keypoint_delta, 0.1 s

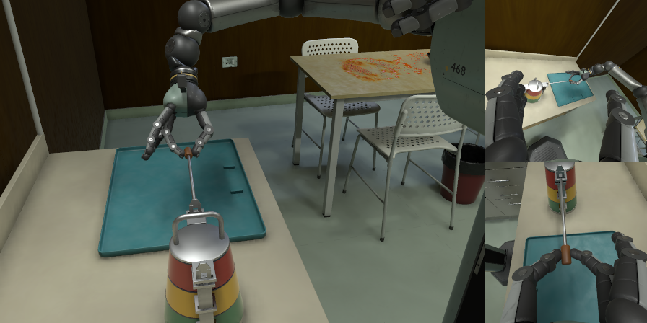R -115 399 777, 9 69 -72, -99 -3 -15, 10, tips 0 -15 144, 23 77 145, 0 13 146, -23 87 141. L 165 33 476, -80 42 42, 26 -37 89, 126, tips 0 76 145, 23 -74 147, 0 -74 147, -23 -74 147. Base. Camera 565, 0 48 88, 100 0 0

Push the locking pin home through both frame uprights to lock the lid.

R501500494491499498511500501t500511496i500500500m500484493r500501499 L500500500500500500500500500 B500500500
